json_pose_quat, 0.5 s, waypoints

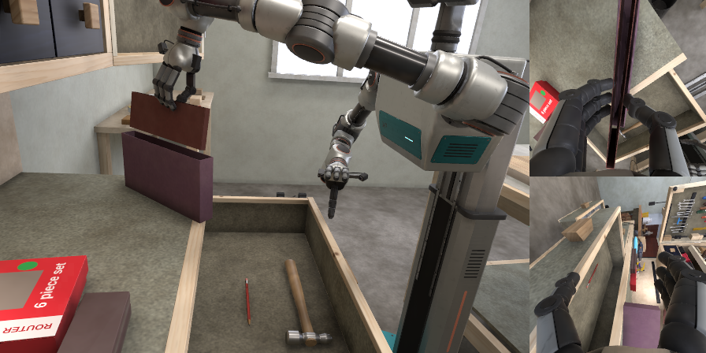R 274 -17 927, 30 93 -21, 7 20 98, 114, tips 0 -67 144, 23 65 147, 0 65 147, -23 65 147. L 726 -22 1173, 26 2 -97, -68 -71 -20, 10, tips 0 14 144, 23 -13 146, 0 -14 146, -23 -14 146. Camera 585 941 1337, -10 -93 -35, -99 9 6
{"right": {"position": [0.274, -0.017, 0.927], "rotation": [0.096, 0.120, 0.768, 0.622], "gripper": 0.114, "thumb": [0.000, -0.067, 0.144], "index": [0.023, 0.065, 0.147], "middle": [0.000, 0.065, 0.147], "ring": [-0.023, 0.065, 0.147]}, "left": {"position": [0.726, -0.022, 1.173], "rotation": [0.059, -0.916, 0.379, -0.116], "gripper": 0.010, "thumb": [0.000, 0.014, 0.144], "index": [0.023, -0.013, 0.146], "middle": [0.000, -0.014, 0.146], "ring": [-0.023, -0.014, 0.146]}}

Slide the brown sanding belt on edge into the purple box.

{"right": {"position": [0.264, -0.016, 0.920], "rotation": [0.093, 0.119, 0.771, 0.619], "gripper": 0.112, "thumb": [0.000, -0.065, 0.145], "index": [0.023, 0.064, 0.147], "middle": [0.000, 0.063, 0.147], "ring": [-0.023, 0.063, 0.147]}, "left": {"position": [0.727, -0.023, 1.168], "rotation": [0.059, -0.917, 0.376, -0.120], "gripper": 0.000, "thumb": [0.000, -0.007, 0.133], "index": [0.023, -0.002, 0.141], "middle": [0.000, -0.002, 0.141], "ring": [-0.023, -0.002, 0.141]}}
